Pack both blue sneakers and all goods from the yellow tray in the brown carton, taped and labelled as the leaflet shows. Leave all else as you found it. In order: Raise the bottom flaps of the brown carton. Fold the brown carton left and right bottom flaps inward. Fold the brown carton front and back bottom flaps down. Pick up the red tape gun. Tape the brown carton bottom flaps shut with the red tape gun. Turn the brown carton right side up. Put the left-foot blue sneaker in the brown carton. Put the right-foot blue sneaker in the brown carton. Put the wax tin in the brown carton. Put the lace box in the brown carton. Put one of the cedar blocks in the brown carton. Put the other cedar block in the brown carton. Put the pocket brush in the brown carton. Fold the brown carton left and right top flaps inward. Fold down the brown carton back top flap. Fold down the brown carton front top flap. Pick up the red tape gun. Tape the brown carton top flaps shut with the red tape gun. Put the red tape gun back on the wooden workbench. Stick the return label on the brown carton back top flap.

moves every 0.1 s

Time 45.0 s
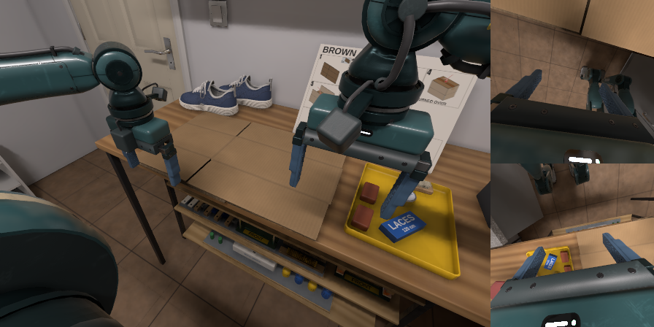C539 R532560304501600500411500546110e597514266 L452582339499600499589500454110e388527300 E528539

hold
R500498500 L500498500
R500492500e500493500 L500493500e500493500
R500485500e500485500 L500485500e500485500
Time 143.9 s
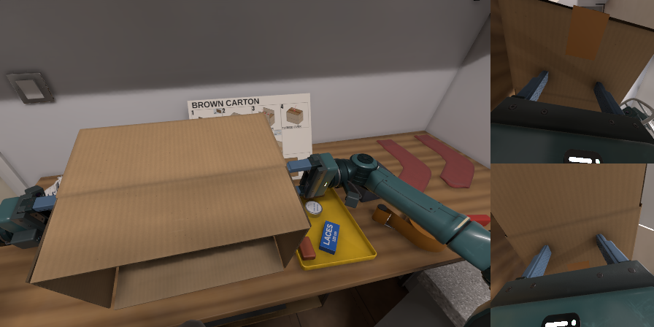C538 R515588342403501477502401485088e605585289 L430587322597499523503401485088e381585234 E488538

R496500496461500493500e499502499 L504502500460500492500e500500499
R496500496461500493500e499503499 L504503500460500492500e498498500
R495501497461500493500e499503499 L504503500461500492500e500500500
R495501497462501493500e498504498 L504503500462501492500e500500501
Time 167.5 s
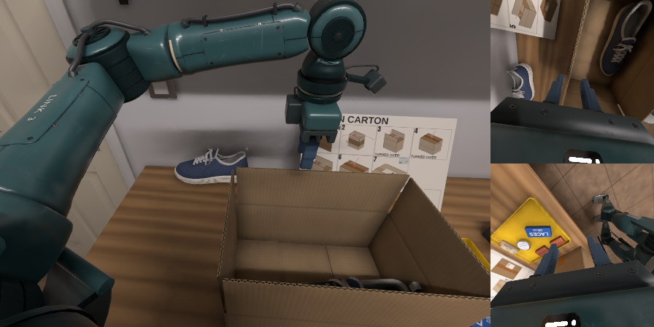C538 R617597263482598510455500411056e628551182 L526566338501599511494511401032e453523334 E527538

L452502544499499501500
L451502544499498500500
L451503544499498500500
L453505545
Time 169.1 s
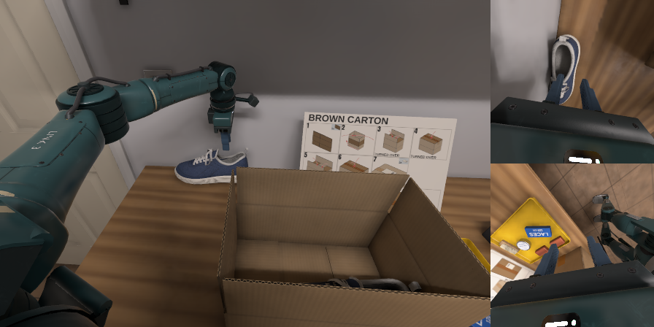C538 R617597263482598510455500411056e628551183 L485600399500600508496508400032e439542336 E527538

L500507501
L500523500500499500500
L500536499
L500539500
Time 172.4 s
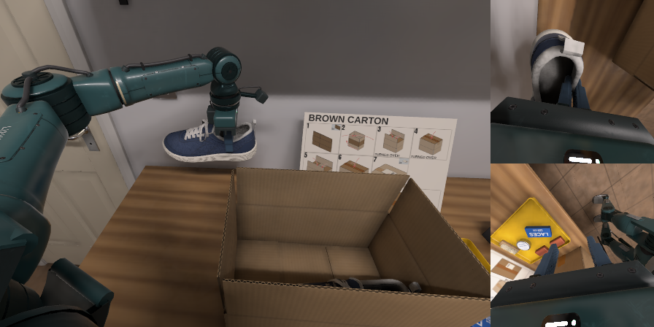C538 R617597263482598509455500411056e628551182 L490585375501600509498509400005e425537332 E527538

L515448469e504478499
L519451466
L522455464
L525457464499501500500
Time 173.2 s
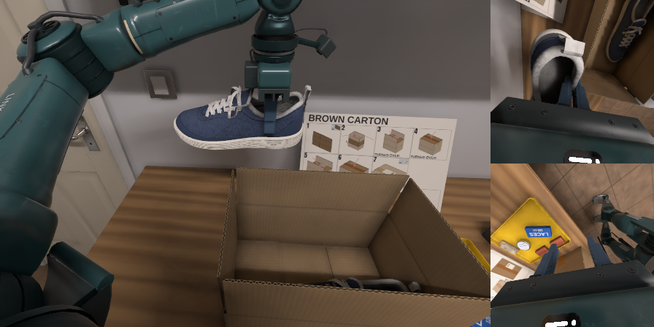C538 R617597263482598509455500411056e628551183 L514556344500600503498503400005e440521333 E527538

L547497461495501500500
L547498462495501500500
L547498461494500500500
L546498461494500501500e546494493
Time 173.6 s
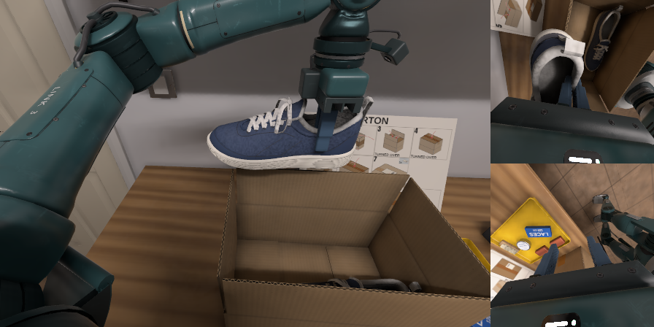C538 R617597263482598509455500411056e628551182 L534555328500600495497495400005e459519333 E527538

L546500461495501501500e547495490
L546505463495501500500e544500489
L542518467495500500500e540508490
L536533474496500500500e533514492
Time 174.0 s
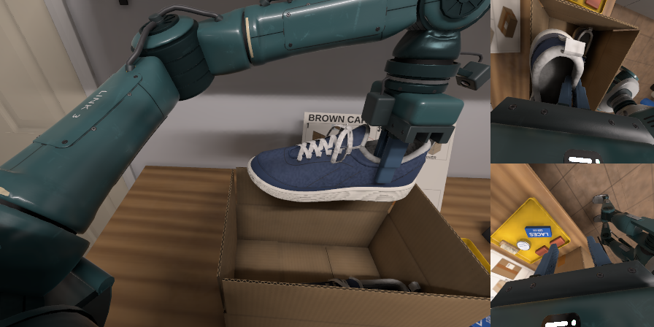C538 R617597263482598509455500411056e628551183 L553561313500599487497487401005e478519329 E527538

L524546485
L513554494
L506558500
L503559503
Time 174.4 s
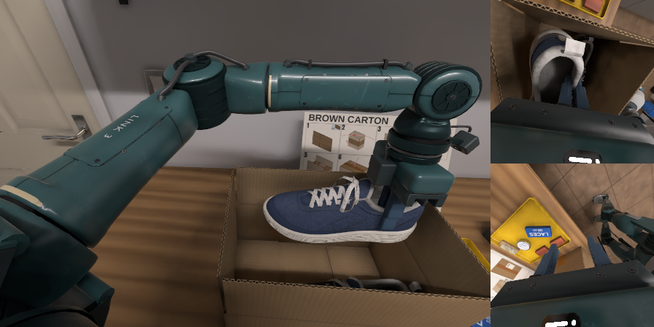C538 R617597263482598509455500411056e628551182 L559584310500599486496486401005e484530329 E527538

L503555504e502526502
L503551503e504524500
L503546503e506522498
L503543503e507521497
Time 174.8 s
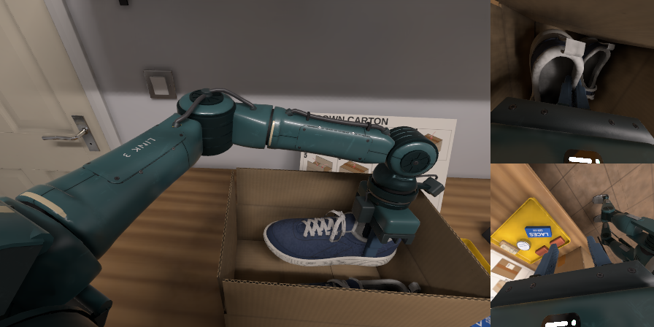C538 R617597263482598509455500411056e628551182 L560606311500599486496486401005e486542329 E527538

L503538503500499501500e508520496
L503533503e506516496
L502528502
L502524501
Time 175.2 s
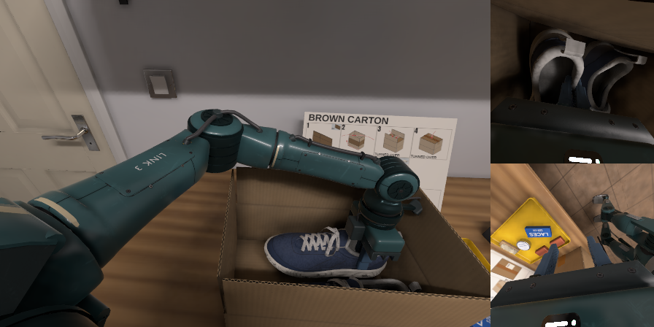C538 R617597263482598509455500411056e628551182 L562620312500599485496485401005e488550328 E527538

L501519501
L501515500
L500508500
L500502500501500501500
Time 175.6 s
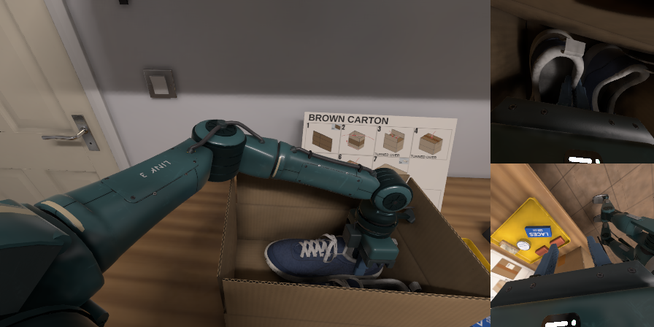C538 R617597263482598509455500411056e628551183 L562625312500599485496485401005e489554327 E527538

hold
hold
L500501500500500500523
hold
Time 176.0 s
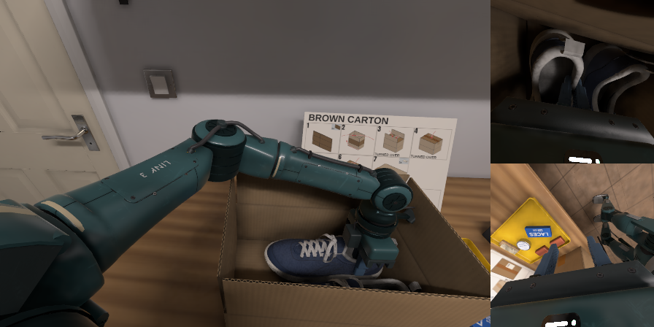C538 R617597263482598510455500411056e628551183 L562625312500599485496485401010e489554327 E527538

hold
L500500500
hold
hold
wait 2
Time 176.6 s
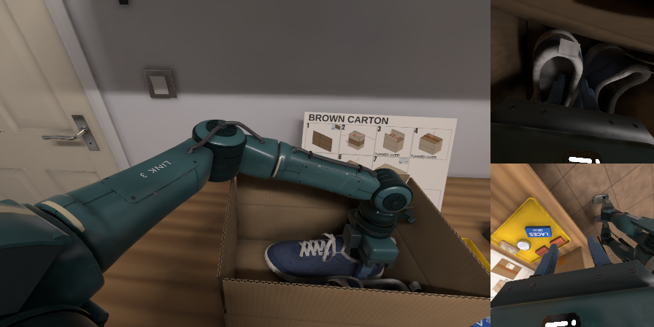C538 R617597263482598509455500411056e628551183 L562625312500599485497485401028e489554327 E527538

L500490499
L499473497
L498459496
L498454495e497472504
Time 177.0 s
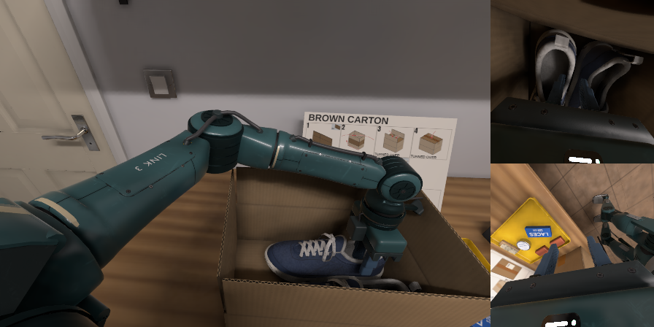C538 R617597263482598509455500411056e628551183 L562615311500599486496486401028e488549328 E527538

L497450496
L496445496
L495441495500500500503
L494438495
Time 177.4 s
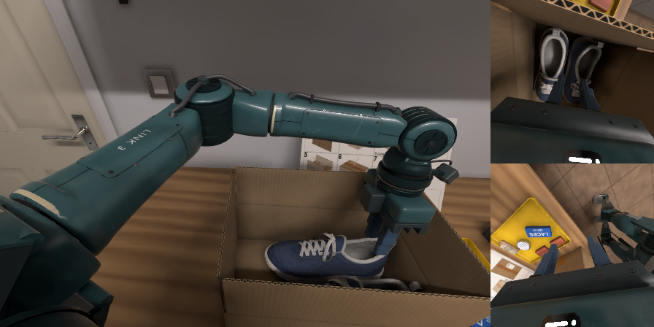C538 R617597263482598509455500411056e628551183 L560592309500599486497486401028e486536329 E527538

L489438498500501500507e490468500
L482441501499502499500e482469502
L470453508499503496509
L456470518500504493500
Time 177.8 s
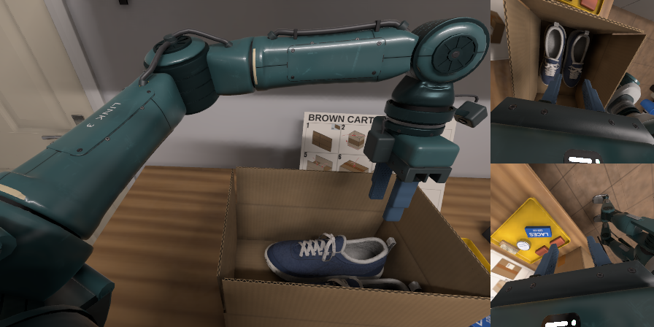C538 R617597263481598510455500411056e627551183 L552568310503599486494486401044e477524331 E527538

L447486525500505491510
L444496527499506490500e428511512
L444500528499506490510e427514505
L443501528500506490500e429517498
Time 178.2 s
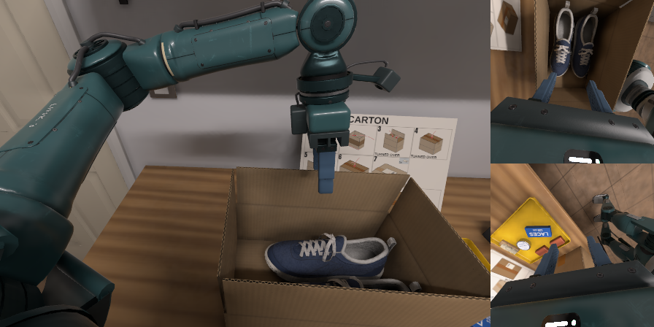C538 R617597263482598510455500411056e628551182 L529564321516597485484487402063e447528335 E527538

L443501527500506491510e431518491
L443501528500506491500e434517484
L443501528499506490510e438517478
L443500527499506490500e443513473
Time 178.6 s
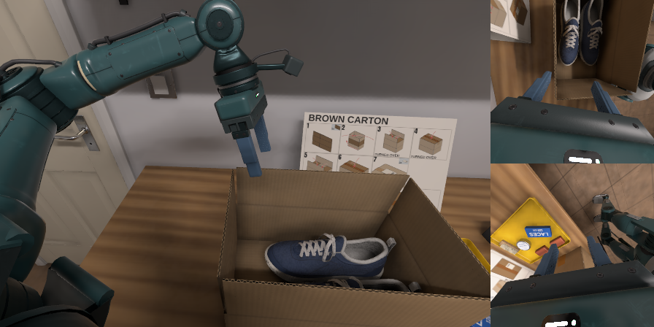C538 R617597263482598510455500411056e628551182 L505564332529594482474490404081e418536329 E527538

L443500527500506490510
L443500527500506490500
L444500527500506491510
L444499527500506491500
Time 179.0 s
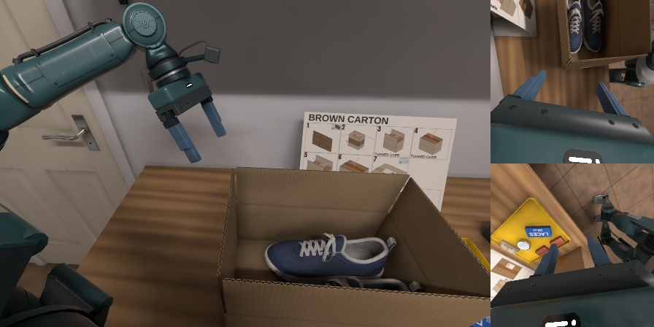C538 R617597263482598510455500411056e628551183 L480564344541588478464494407100e399540315 E527538

L443499527500506490509
L443499526500506490500
L456499520501505493500
L479500510501503497500
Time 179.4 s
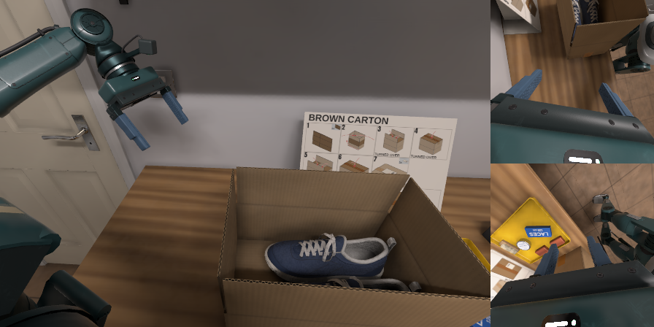C538 R617597263482598510455500411056e628551182 L458563354551582475456500410109e392541307 E527538

hold
hold
hold
hold
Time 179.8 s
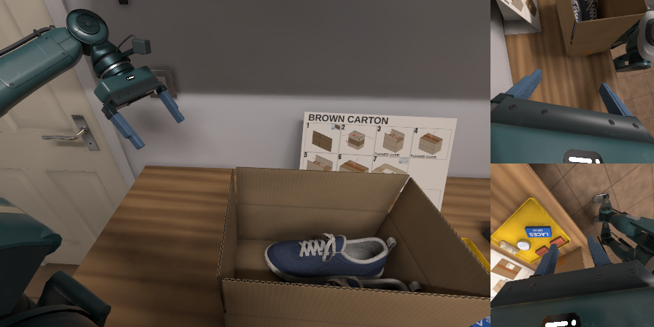C538 R617597263482598509455500411056e628551183 L457563355551582474455500411109e391541307 E527538

B500500501
B498497507
B495492519
B491485533
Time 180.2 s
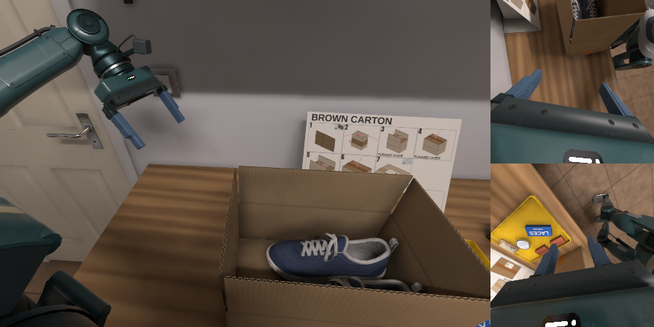C538 R617597263482598509455500411056e628551182 L457563355551582474455500411109e392541307 E527538

B487480546
B484475557
B482471566
B481468572
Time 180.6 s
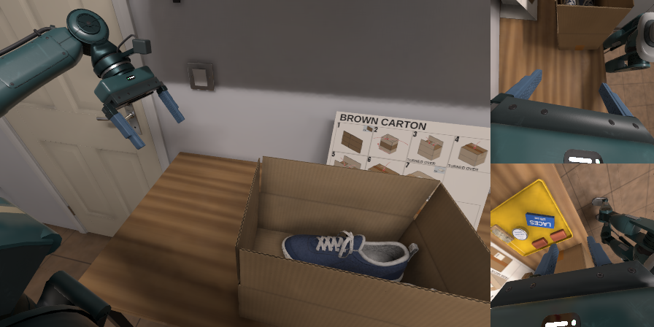C538 R617597263482598509455500411056e628551182 L457563355551582474455500411109e392541307 E527538

B481467575
B481467575
B482468573
B483471567
